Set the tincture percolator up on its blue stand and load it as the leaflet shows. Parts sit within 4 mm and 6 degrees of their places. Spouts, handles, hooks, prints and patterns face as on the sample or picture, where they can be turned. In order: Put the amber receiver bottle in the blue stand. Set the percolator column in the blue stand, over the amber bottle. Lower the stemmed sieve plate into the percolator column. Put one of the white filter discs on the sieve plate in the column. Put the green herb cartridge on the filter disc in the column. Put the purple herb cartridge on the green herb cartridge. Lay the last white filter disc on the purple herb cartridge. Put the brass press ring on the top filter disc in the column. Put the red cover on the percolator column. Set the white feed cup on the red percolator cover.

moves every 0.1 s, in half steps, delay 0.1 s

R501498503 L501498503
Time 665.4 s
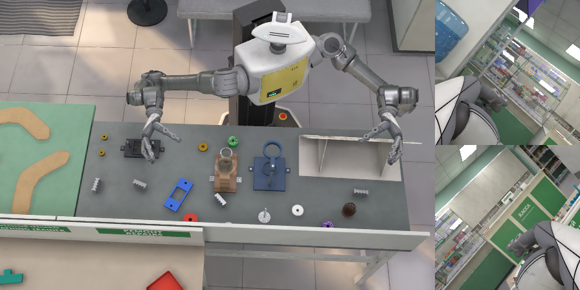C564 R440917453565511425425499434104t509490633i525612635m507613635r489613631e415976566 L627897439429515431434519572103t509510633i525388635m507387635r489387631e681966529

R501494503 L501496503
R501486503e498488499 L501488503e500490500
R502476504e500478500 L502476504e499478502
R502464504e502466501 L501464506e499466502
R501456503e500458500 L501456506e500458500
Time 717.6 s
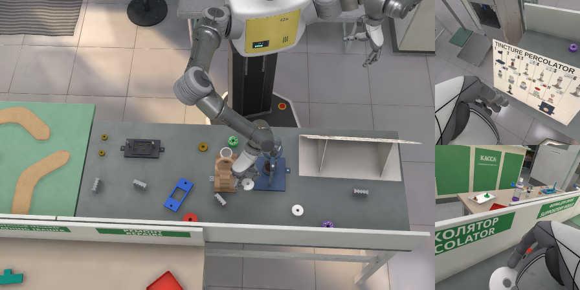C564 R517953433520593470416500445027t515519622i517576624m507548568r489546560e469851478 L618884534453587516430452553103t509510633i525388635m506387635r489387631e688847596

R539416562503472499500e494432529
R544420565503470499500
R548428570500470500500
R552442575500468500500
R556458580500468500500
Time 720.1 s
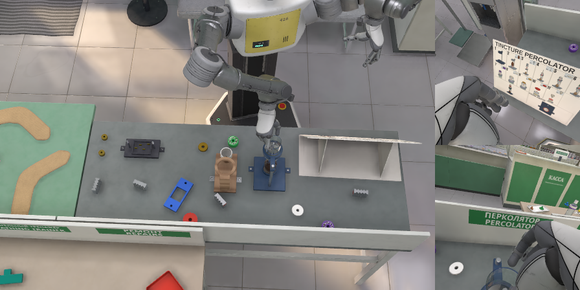C564 R543937469532593485456501410032t514516624i517581624m507547574r489545566e478833485 L618884534453587516430452553103t509510633i525388635m506387635r489387631e688847596

Rt500502499r500499504
hold
Rt500501499m500500501
R496496502t500500499
R496478502m500500501
R499458502
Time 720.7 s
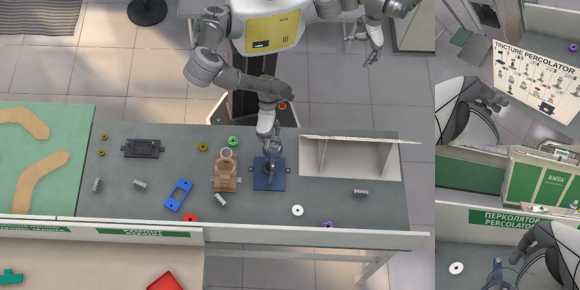C564 R543937469532593485456501410031t514518623i517583624m507547579r489543571e477833485 L618884534453587516430452553103t509510633i525388635m506387635r489387631e688847596

R499448502r500500501
R498450503e484468523
R496468502
R497486501
hold
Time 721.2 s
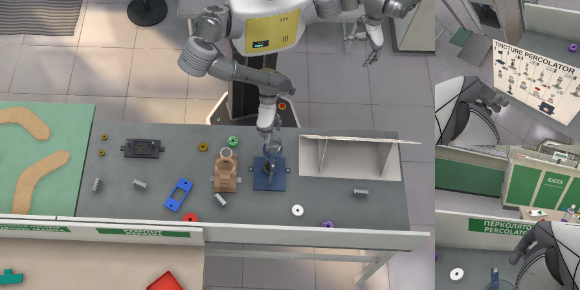C564 R543927469532593485456500410031t514518623i517583624m507547580r489543572e473826490 L618884534453587516430452553103t509510633i525388635m506387635r489387631e688847596

hold
B500500499
B500502492
B500506480
B500511465
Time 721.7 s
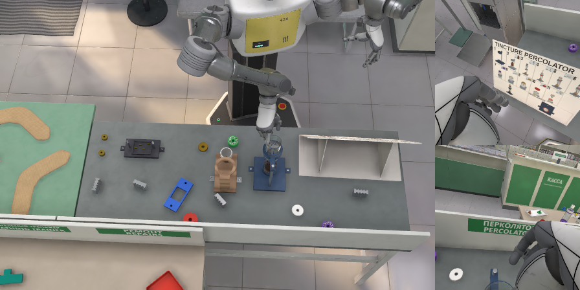C564 R543927469532593485456501410031t514518623i517583624m507547580r489543572e473826490 L618884534453587516431452554103t509510633i525388635m506387635r489387631e688847595

B500516451
B500519440
B501522431
B501523426
B501524423
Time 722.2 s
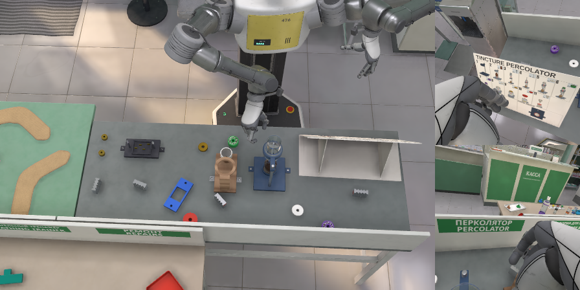C564 R526927471529593479440501420031t514518623i517583624m507547580r489543572e461826505 L612884522457587524441452566103t509510633i525388635m506387635r489387631e692847569

B501524424
B501523428
B501520436
B501517446
B500513458
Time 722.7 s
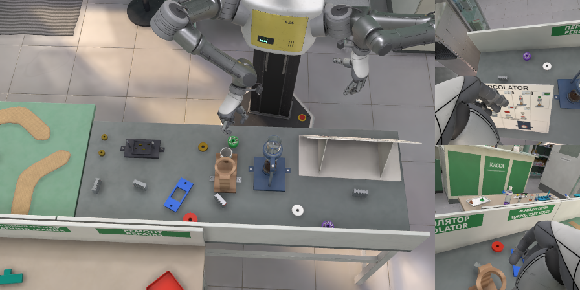C564 R504927480523593472421501438031t514518623i517583624m507547580r489543572e450826529 L601884506465587535460452579103t509510633i525388635m506387635r489387631e690847531

B500509472
B500504487
hold
hold
R499514509t500499502i500502502
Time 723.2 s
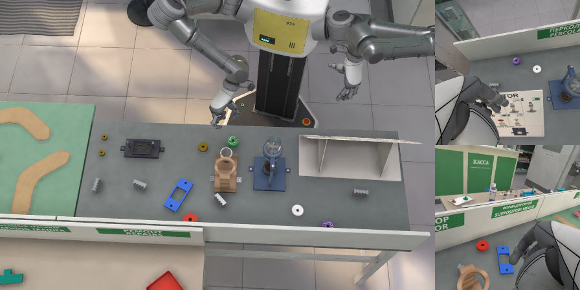C564 R497927484520593470416501445031t514518623i517583624m507547580r489543572e448826538 L595884501468587538468452582103t509510633i525388635m506387635r489387631e686847518

R501534517t499497504i500505505
R503560525500502500500
R505576529502504501500
R507588535502504501500t500498500e525562440
R507592537502504501500t500499500e528570440
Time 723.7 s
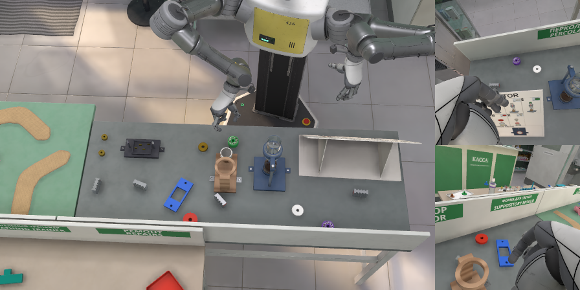C564 R498938488519594471416501446036t513515627i516588629m507547580r489543572e450833531 L595884501468587538467452582103t509510633i525388635m506387635r489387631e687847518

R506594539t500499501e527580441
R506594539502504501500t500499501
R506594536
R506594536502504501500
R506594536
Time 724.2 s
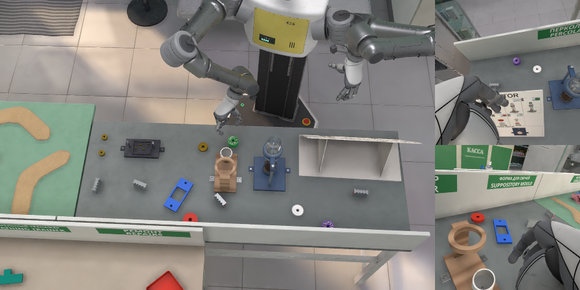C564 R500962497518594471414501449038t513514628i516588629m507547580r489543572e457854516 L596884501468587538467452582103t509510633i525388635m506387635r489387631e687847518

R508594536501504503500
R509590531e529598476
R506586528502504501500e525588483
R505568519
R503548514500502500500
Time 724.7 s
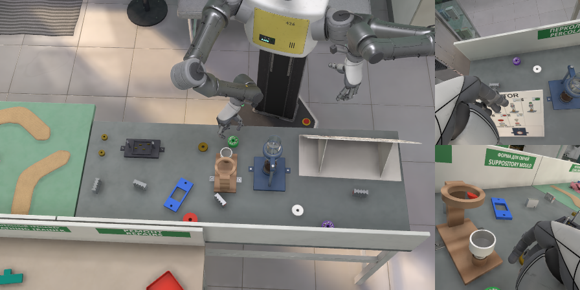C564 R502987505516595472413500452038t513513628i516588629m507547580r489543572e463880509 L596884501468587538467452582103t509510633i525388635m506387635r489387631e687847518

R501524506
hold
R499498502
hold
R499500502
R500512500
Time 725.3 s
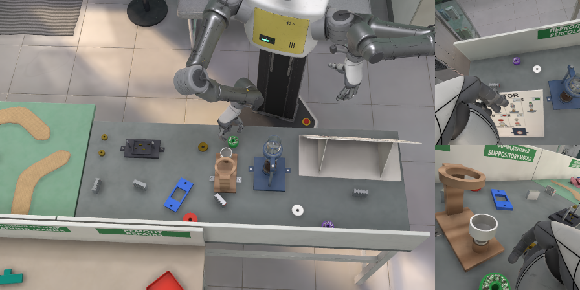C564 R502993506515595472412500452038t513513628i516588629m507547580r489543572e465887509 L595884501468587538468452582103t509510633i525388635m506387635r489387631e687847518

R499524497500502500500
R501534494
R504536490
R504532493
R503522495t501502498i500498498
